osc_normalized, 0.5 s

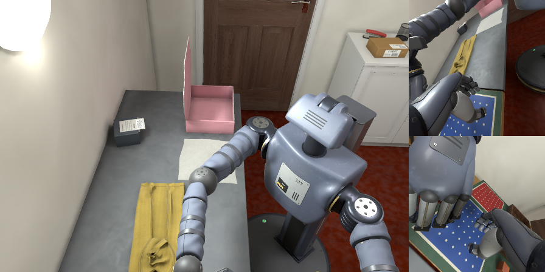R 638 170 896, 0 0 -100, 45 89 0, 40, tips 15 20 124, 21 74 126, 4 74 125, -13 75 122, -28 77 109. L 517 223 906, 0 0 -100, 4 100 0, 39, tips 15 -20 124, 21 -74 125, 4 -74 126, -13 -75 122, -28 -77 109. Base. Camera 771 347 1879, -43 -57 -70, -80 60 1

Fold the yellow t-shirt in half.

[0.002, 0.001, -0.001, 0.000, 0.000, 0.000, 0.18, 0.000, 0.000, 0.000, 0.000, 0.000, 0.000, 0.000, 0.000, 0.000, 0.000, 0.000, 0.000, 0.000, 0.000, 0.000, 0.002, 0.001, -0.001, 0.000, 0.000, 0.000, 0.18, 0.000, 0.000, 0.000, 0.000, 0.000, 0.000, 0.000, 0.000, 0.000, 0.000, 0.000, 0.000, 0.000, 0.000, 0.000, 0.383, 0.000, -0.004]
